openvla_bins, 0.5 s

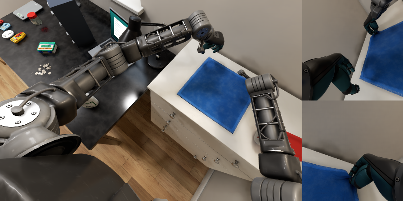R 528 -70 643, 23 25 94, 88 -47 -9, 0, tips 15 42 123, 21 58 126, 5 56 125, -13 52 122. L 301 -258 654, 9 13 99, -99 15 7, 42, tips 15 -18 124, 21 -75 125, 4 -75 125, -13 -75 122. Base. Head 47 69. Camera 806, 0 -36 -93

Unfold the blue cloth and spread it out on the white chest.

128 128 128 128 128 128 0 128 128 128 128 128 128 128 128 128 128 128 128 118 123 126 108 106 67 110 128 128 128 128 128 128 128 128 128 128 128 128 128 128 128 128 128
